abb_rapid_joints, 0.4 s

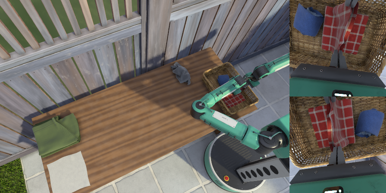R joints 103 33 -117 119 87 -58 -5, 485 -81 915, 6 15 -99, 100 -1 6, 2. L joints 81 32 -91 116 77 -80 -6, 492 55 915, 7 -13 -99, -100 0 -7, 3. Torso joints 637. Base. Camera 142 972 2326, 38 -19 -90, -44 -90 1
T_ROB_R: MoveAbsJ [102.5,32.6,-116.7,118.6,87.1,-58.5,-5.1], vmax, fine, tool0;
T_ROB_R: g_MoveTo 1.8;
T_ROB_L: MoveAbsJ [80.6,32.4,-91.1,116.0,76.9,-79.9,-6.0], vmax, fine, tool0;
T_ROB_L: g_MoveTo 2.9;
Set_torso [636.7];
Set_base [0.0,0.0,0.0];

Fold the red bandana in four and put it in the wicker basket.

T_ROB_R: MoveAbsJ [99.9,32.4,-118.8,122.3,79.0,-57.0,1.6], vmax, fine, tool0;
T_ROB_R: g_MoveTo 0.0;
T_ROB_L: MoveAbsJ [77.9,32.8,-93.5,119.9,70.5,-78.6,-2.1], vmax, fine, tool0;
T_ROB_L: g_MoveTo 2.2;
Set_base [0.0,-0.1,0.0];
